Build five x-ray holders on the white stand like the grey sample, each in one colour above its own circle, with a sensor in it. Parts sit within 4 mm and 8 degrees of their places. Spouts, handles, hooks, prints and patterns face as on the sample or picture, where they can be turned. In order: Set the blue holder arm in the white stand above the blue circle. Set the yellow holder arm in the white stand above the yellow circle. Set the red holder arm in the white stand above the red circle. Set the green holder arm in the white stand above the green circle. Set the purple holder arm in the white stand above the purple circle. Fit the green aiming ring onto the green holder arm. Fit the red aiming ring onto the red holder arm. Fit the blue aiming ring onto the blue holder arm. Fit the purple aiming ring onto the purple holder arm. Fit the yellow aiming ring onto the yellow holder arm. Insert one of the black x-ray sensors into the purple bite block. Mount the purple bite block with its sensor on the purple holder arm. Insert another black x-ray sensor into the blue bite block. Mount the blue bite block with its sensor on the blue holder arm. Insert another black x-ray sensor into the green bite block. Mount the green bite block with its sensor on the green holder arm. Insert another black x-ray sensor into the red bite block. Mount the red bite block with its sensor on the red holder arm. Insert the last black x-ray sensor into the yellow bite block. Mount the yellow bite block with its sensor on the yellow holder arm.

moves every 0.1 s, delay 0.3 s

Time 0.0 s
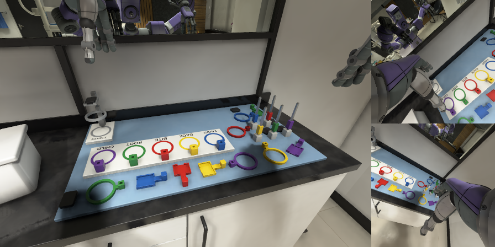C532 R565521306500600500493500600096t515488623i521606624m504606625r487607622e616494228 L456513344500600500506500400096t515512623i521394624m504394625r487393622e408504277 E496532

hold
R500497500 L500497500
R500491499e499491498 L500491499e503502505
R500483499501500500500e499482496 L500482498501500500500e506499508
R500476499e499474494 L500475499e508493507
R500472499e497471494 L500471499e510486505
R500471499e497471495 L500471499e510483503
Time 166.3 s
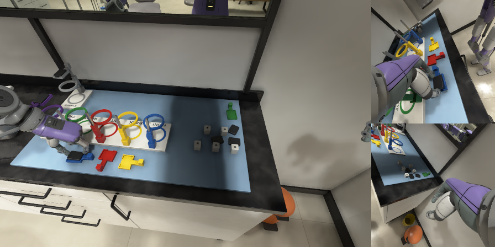C549 R599572301500600500455500589017t515525625i515569626m506544574r490540566e622516208 L412614323489599499402489483021t515479624i515429625m506456564r490458556e376534259 E506549

Lt500505500i500494500r500500501
Lt500506500i500491501m500500505r500501504
Li500491501m500500506r500501506
Li500496501m500500506r500501506
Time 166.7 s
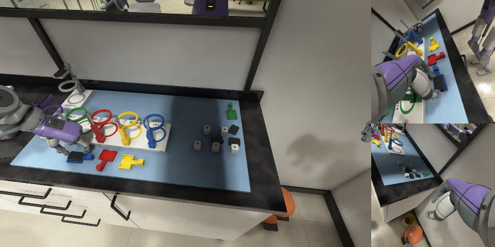C549 R599572301500600500455500589017t515525625i515569626m506544574r490540566e622516208 L412614323489599499402489483025t515481624i515427624m506456565r490459557e376534258 E506549

Lm500500505r500500505
L500497500i500501500
L500492500t500497501i500501500m500500503r500500502
L498490496500500496500t500495501i500505500
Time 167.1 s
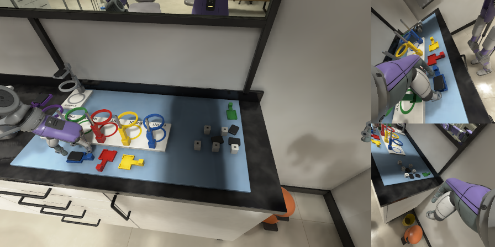C549 R599572301500600500455500589017t515525625i515569626m506544574r490540566e622516208 L412614323489599499402489483034t515487624i515418626m506457572r490460564e376534259 E506549

L497492492501500490500
L497495493502500491500t500496500i500505500
L499498497501500495500t500496500i500505500
L500500500t500496500i500506500
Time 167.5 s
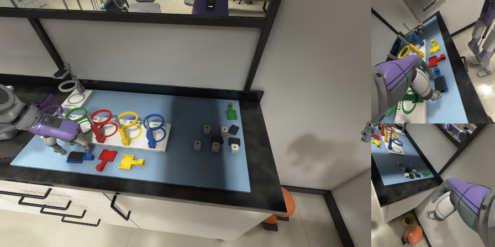C549 R599572301500600500455500589017t515525625i515569626m506544574r490540566e622516208 L412611322493600499402493483030t515484625i515421626m506457575r490460566e376533257 E506549

Lt500496500i500506500
Lt500495500i500506500
Lt500495500i500506500
R500500500 Lt500495500i500506500
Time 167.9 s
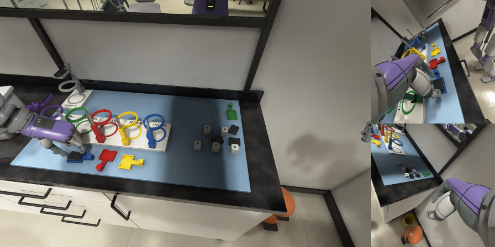C549 R599572301500600500455500589017t515525625i515569626m506544574r490540566e622516208 L412610321500600500401500483021t516478625i515429626m506457575r490460566e375533255 E506549

Lt499495500i500506500
Lt499495500i500506500
Lt499495500i500506500
Lt500494500i500506500
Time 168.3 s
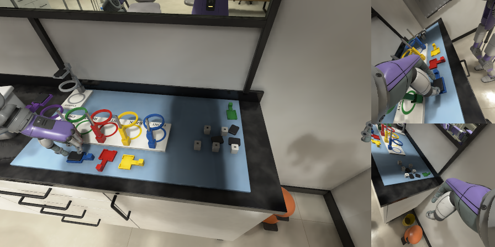C549 R599572301500600500455500589017t515525625i515569626m506544574r490540566e622516208 L412611321500600500401500483011t515473625i515436626m506457575r490460566e375533255 E506549

Lt500494500
Lt500498499i500503499
L500502500t500497500
L499504499t500498500
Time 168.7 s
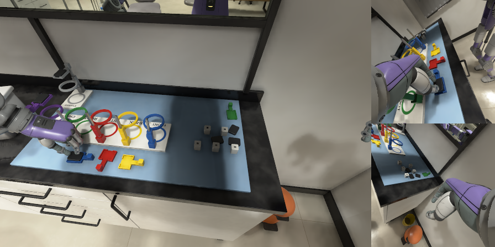C549 R599572301500600500455500589017t515525625i515569626m506544574r490540566e622516208 L412611321500600500401500483001t515466625i516443626m506457575r490460566e375533255 E506549

L499506499i500499500
L499507499
L500508499
L500508500
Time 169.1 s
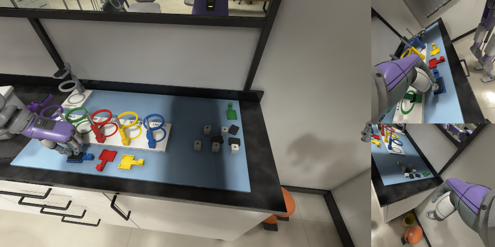C549 R599572301500600500455500589017t515525625i515569626m506544574r490540566e622516208 L412612321500600500401500483000t515463625i516444625m506457575r490460566e375533255 E506549

L500508499
L500507499i500500501
hold
hold
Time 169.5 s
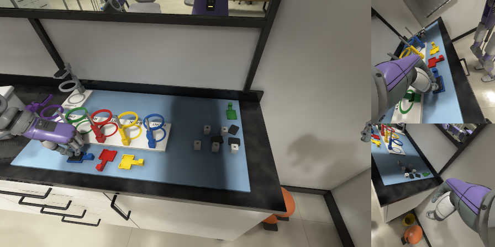C549 R599572301500600500455500589017t515525625i515569626m506544574r490540566e622517208 L411613321500600500401500483000t515463625i516444625m506457575r490460566e375533256 E506549

L500501499t500499499
L500496499t500501499i499496500
L500490499500499500500t500507500i499489500
L501485499501496500500t500512500i499487499
L504486499501489500500i499490500
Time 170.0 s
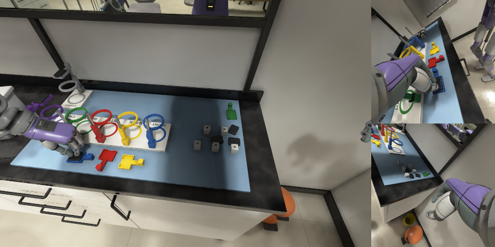C549 R599572301500600500455500589017t515525625i515569626m506544574r490540566e622517208 L412613321500600500401500483000t515463625i516445626m506457575r490460566e375533255 E506549

L507488500501481500500t500506500
L509492500501474500500i500499500
L510495499501470501500
L511497499501468501500
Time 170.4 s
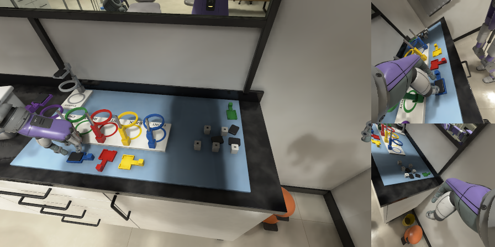C549 R599572301500600500455500589017t515525625i515569626m506544574r490540566e622516208 L413607320499600501404500473014t515474624i515432625m507457575r490460566e374531250 E506549

L511497499501468500500
L510498500501469500500
L510499500501470500500
L510501500501471501500
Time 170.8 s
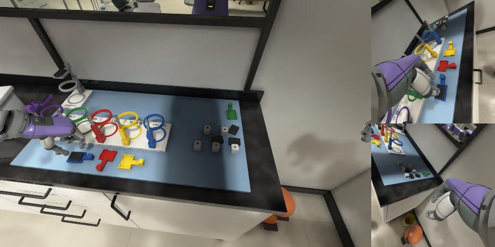C549 R599572301500600500455500589017t515525625i515569626m506544574r490540566e622516208 L417605320497600502424499436016t515475624i515432625m507457575r490460566e373528242 E506549

L510501500501471501500
L510502500501470501500
L509503501501471501500
L507505501501477501500
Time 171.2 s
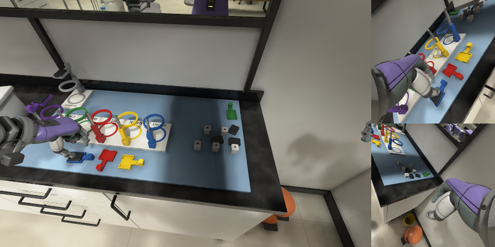C549 R599572301500600500455500589017t515525625i515569626m506544574r490540566e622516208 L421605320496600501456499410016t515475624i515432625m507457575r490460566e373528242 E506549

L504507501501484500500
L501506501500492500500
L501503500500497500500
hold
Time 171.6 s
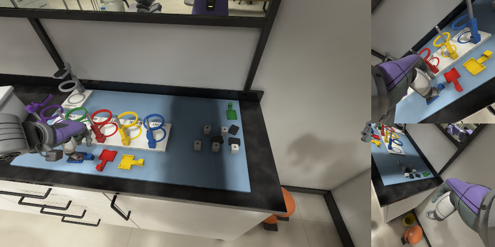C549 R599572301500600500455500589017t515525625i515569626m506544574r490540566e622516208 L424606320494600501488500401016t515475624i515432625m507457575r490460566e373530246 E506549

hold
L499509499t500499500
L499516499t500495500i500504500
L499518499t500495500
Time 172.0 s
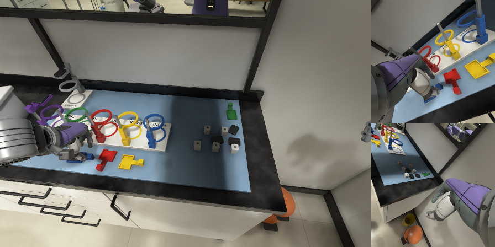C549 R599572301500600500455500589017t515525625i515569626m506544574r490540566e622516208 L425608320494600501496500400016t515475624i515432625m507457575r490460566e374531248 E506549

L500514500t500495500i500504500
L500509499t500496500i500504500
Lt500496500i500504500
L500500500499500500500t500496500i500504500
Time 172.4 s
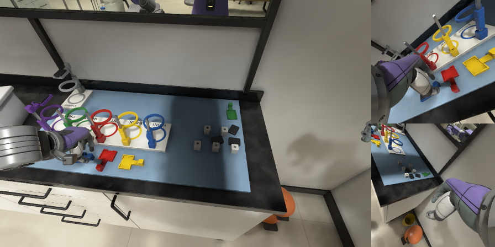C549 R599572301500600500455500589017t515525625i515569626m506544574r490540566e622516208 L424613320494600500495500400011t515471624i515434625m507457575r490460566e374532250 E506549

Lt500496500i501505500
Lt500500499i500501500
Lt500494498i501506498m500500498r500500499
Lt501487495i502512495m500500497r500500497
